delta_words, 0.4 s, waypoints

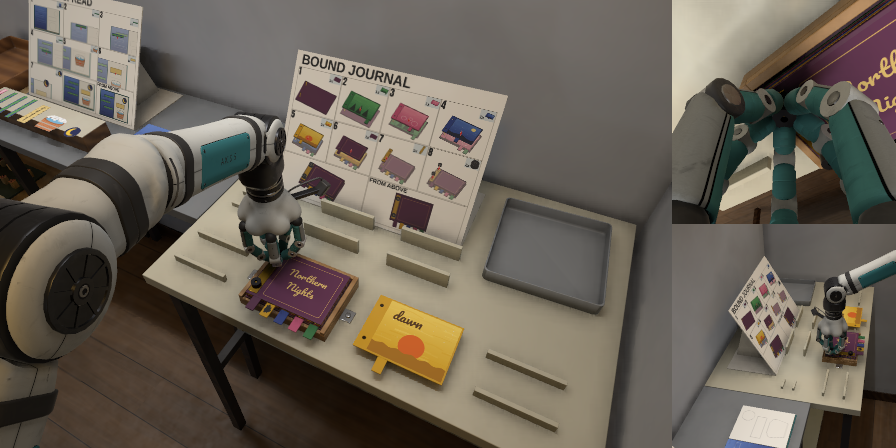R -130 652 563, 0 100 0, -49 0 -87, 13, tips 0 -15 146, 14 -5 146, 9 12 146, -8 11 146, -14 -4 145. Base. Camera 703, -2 72 70, 100 3 0

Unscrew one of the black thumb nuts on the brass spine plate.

R right 0 tipaway 0 close 13t500502499i498500499m499497499r501497498l502502499 B500500500
